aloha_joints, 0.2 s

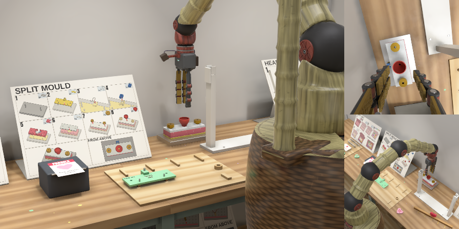R joints 9 44 22 60 0 54 96, 766 -120 154, 1 0 -100, -96 26 0, 51. Torso joints 262. Camera -741 958 604, 80 -54 -26, -56 -83 -1
[0.165, 0.774, 0.382, 1.040, 0.008, 0.934, 1.669, 0.39, 0.262]

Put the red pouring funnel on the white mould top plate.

[0.166, 0.718, 0.381, 1.075, 0.007, 0.957, 1.668, 0.39, 0.262]
